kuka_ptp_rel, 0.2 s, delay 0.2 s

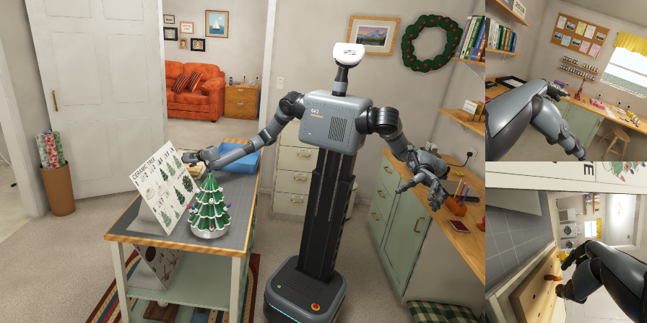R joints -21 32 14 86 -32 -58 42, 303 -720 70, -38 -61 -69, 71 -67 20, 16, tips 17 23 123, 26 69 125, 6 44 75, -13 40 66. L joints -52 17 44 140 -112 29 -136, 369 419 338, 83 -33 -46, -47 -86 -22, 96, tips 17 13 122, 29 -106 123, 6 -107 125, -18 -107 121. Torso joints 798. Base. Camera 1453 450 836, -75 -51 -41, -58 81 5

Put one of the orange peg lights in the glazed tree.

R: PTP_REL {A1 0.44, A2 -0.20, A3 -0.35, A4 -1.49, A5 -0.84, A6 0.76, A7 1.04}
R: GRIP(8.0)
R: SET_thumb({thumb_x 0.0, thumb_y 1.8, thumb_z 0.0})
R: SET_index({index_x -0.2, index_y -2.3, index_z 0.0})
